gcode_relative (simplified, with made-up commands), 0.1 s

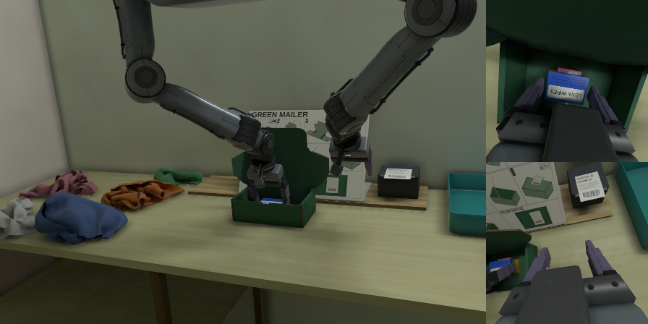R 211 -273 160, 67 0 -75, 1 -100 0, 70. L 203 -25 49, 31 0 -95, 1 -100 0, 87. Base. Camera -991 -504 525, 87 41 -26, 41 -91 -8

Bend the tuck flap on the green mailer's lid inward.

T2 G91 G1 X-1.1 Y0.4 Z12.5
